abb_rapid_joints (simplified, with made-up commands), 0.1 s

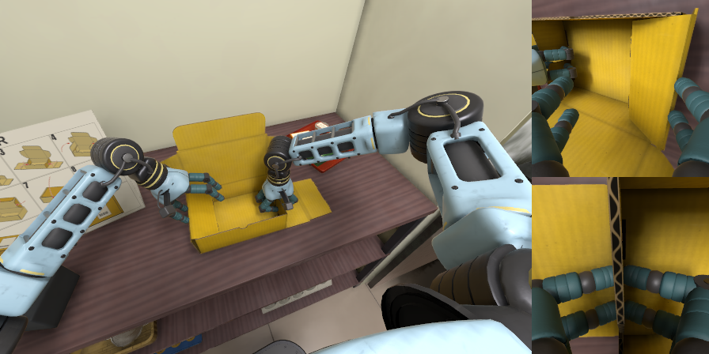R joints 94 47 -120 98 -91 62 147, 471 -227 2, 1 0 -100, 12 99 0, 0, tips 18 -6 107, 19 8 107, -19 8 108, -19 -7 107. L joints 56 18 -54 84 -105 86 136, 495 -23 114, -6 -50 -86, 11 86 -51, 94, tips 19 58 130, 19 -52 131, -19 -52 131, -19 59 130. Torso joints 675. Base. Camera 123 -27 575, 61 -29 -74, -42 -91 0
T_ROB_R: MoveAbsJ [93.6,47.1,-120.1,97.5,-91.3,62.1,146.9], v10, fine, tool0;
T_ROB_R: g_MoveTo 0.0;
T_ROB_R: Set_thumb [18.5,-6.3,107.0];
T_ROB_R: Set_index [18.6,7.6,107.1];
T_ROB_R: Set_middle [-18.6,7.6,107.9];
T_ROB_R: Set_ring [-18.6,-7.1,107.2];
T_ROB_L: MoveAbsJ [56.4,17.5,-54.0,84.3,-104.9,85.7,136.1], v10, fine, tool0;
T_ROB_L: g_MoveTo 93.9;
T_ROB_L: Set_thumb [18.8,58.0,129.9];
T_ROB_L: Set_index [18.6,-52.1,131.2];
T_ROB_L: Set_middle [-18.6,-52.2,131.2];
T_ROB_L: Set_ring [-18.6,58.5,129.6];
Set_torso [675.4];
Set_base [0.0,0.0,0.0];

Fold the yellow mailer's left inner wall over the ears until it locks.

T_ROB_R: MoveAbsJ [93.0,47.1,-120.4,97.1,-91.4,61.5,146.5], v30, fine, tool0;
T_ROB_R: Set_thumb [18.5,-3.2,106.2];
T_ROB_R: Set_index [18.6,3.0,105.5];
T_ROB_R: Set_middle [-18.6,4.7,107.5];
T_ROB_R: Set_ring [-18.6,-3.3,105.5];
T_ROB_L: MoveAbsJ [55.2,18.1,-53.2,84.5,-103.8,84.4,135.0], v50, fine, tool0;
T_ROB_L: g_MoveTo 75.1;
T_ROB_L: Set_thumb [18.8,38.5,132.9];
T_ROB_L: Set_index [18.6,-52.3,131.4];
T_ROB_L: Set_middle [-18.6,-52.6,131.1];
T_ROB_L: Set_ring [-18.6,37.0,132.6];
Set_base [0.0,-0.1,0.0];
